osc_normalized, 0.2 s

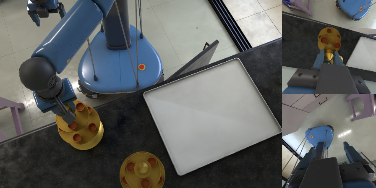R 240 -220 195, 0 0 -100, 0 -100 0, 94. L 639 -128 308, 0 0 -100, -36 93 0, 33. Base. Camera 910 74 1062, -37 3 -93, 8 100 0

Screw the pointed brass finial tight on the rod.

[0.000, 0.000, 0.000, 0.000, 0.000, 0.000, -1.00, 0.002, 0.003, -0.002, -0.001, 0.000, 0.663, 0.31, 0.000, 0.000, 0.000]
